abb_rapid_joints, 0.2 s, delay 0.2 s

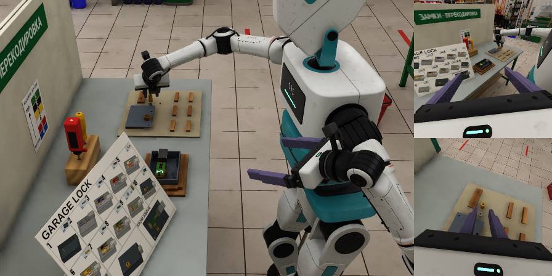R joints 76 53 -83 78 -134 99 111, 532 -535 62, 2 -64 -77, -100 -4 1, 34. L joints -28 51 80 143 -49 81 -10, 274 247 319, 53 -74 -41, -78 -62 13, 128. Torso joints 387. Base. Camera 573 1113 1043, -13 -80 -59, -99 16 0
T_ROB_R: MoveAbsJ [75.5,53.1,-82.8,78.1,-134.5,99.5,111.1], vmax, fine, tool0;
T_ROB_R: g_MoveTo 34.0;
T_ROB_L: MoveAbsJ [-28.4,51.0,79.7,143.0,-49.0,81.3,-10.2], vmax, fine, tool0;
T_ROB_L: g_MoveTo 128.0;
Set_torso [387.1];
Set_base [0.0,0.0,0.0];

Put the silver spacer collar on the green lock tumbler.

T_ROB_R: MoveAbsJ [74.4,52.5,-82.9,74.1,-135.2,96.2,110.0], vmax, fine, tool0;
